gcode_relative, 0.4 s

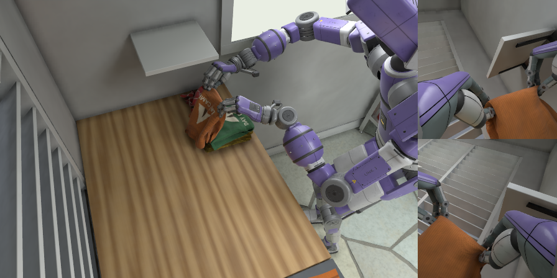R 642 -183 1001, 62 58 -53, 45 29 85, 2, tips 16 36 125, 21 53 126, 4 52 128, -13 47 122. L 597 -61 1003, 83 -20 -53, -54 2 -84, 0, tips 20 -46 121, 20 -63 127, 6 -58 126, -12 -51 121. Base. Camera 663 724 1823, -1 -62 -78, -100 2 0

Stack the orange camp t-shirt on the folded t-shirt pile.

T1 G91 G1 X-18.2 Y-7.2 Z-20.0 A-2.0 B3.4 C0.0 S0.0
T2 G91 G1 X-17.5 Y-6.9 Z-20.6 A0.5 B3.9 C0.0 S0.0
